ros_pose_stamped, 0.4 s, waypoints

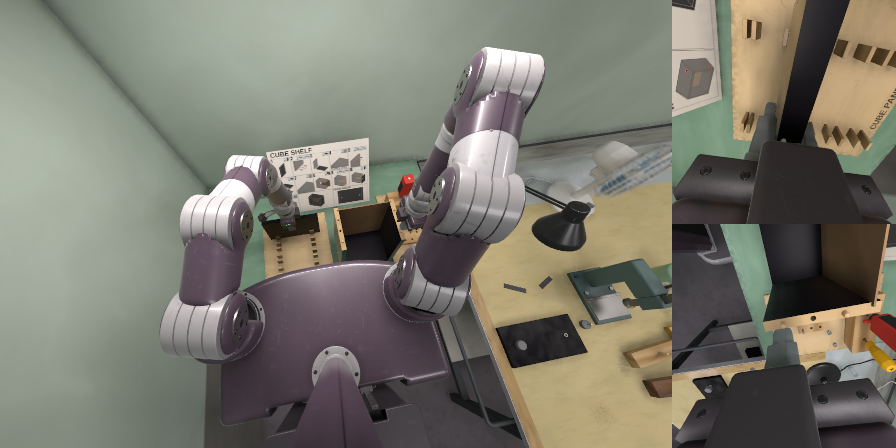R 283 -290 1115, 1 0 -100, 100 0 1, 0. L 448 92 916, 0 0 -100, -100 1 0, 20. Base. Camera 2 -12 1846, 41 -7 -91, -18 -98 0
right_pose: {position: {x: 0.2834, y: -0.2902, z: 1.1147}, orientation: {x: 0.708, y: 0.707, z: 0.002, w: 0.003}}
right_gripper: {position: 0.0000}
left_pose: {position: {x: 0.4479, y: 0.0921, z: 0.9161}, orientation: {x: -0.704, y: 0.710, z: -0.003, w: 0.000}}
left_gripper: {position: 0.0204}
base: {forward: 0.0000, left: 0.0000, turn_left: 0.000}

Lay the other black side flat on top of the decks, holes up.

right_pose: {position: {x: 0.2834, y: -0.2900, z: 1.1147}, orientation: {x: 0.708, y: 0.706, z: 0.002, w: 0.006}}
right_gripper: {position: 0.0003}
left_pose: {position: {x: 0.4481, y: 0.0924, z: 0.9516}, orientation: {x: -0.705, y: 0.709, z: 0.001, w: 0.004}}
left_gripper: {position: 0.0000}
base: {forward: -0.0001, left: 0.0000, turn_left: 0.000}
